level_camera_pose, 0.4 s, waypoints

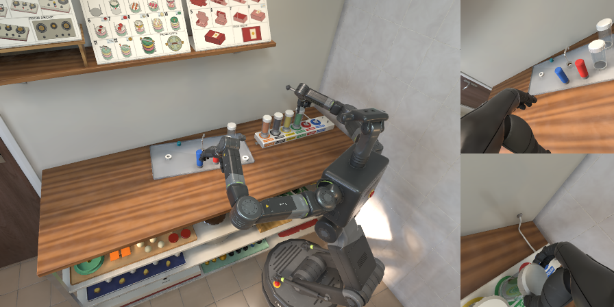R 524 1048 1609, -1 100 1, 63 0 78, 51, tips 14 12 124, 24 78 125, 6 78 125, -10 42 56, -22 41 51. L -33 955 963, 0 100 0, 70 0 -71, 96, tips 15 12 123, 21 -106 124, 4 -106 125, -13 -107 122, -28 -104 102. Base. Camera 2064, 3 68 74, 100 -4 0
R631762652499600501563500578051t500500500i500500500m500500500r500500500l500500500 L492739491500600500570500429096t500500500i500500500m500500500r500500500l500500500 B500500500

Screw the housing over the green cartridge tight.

R631762652500600501592500539036t504518498i499492499m500492498r500501500 L491739491500600500570500429096
